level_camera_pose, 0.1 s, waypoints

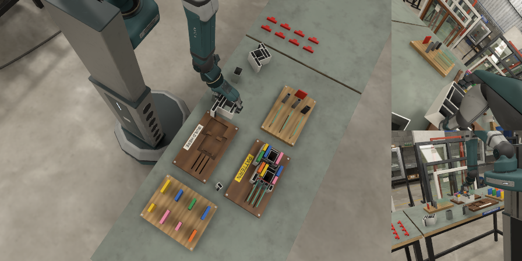R 148 971 464, 2 100 -6, 84 -5 -54, 80, tips 14 -1 124, 21 93 125, 4 94 125. Base. Camera 1960, 2 94 33, 100 -2 0
R537743366502600494584495446080t500500500i500500500m500500500 B500500500

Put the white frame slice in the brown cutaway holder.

R537743366502600494584495447066t501535497i499476500m500488499 B467500502
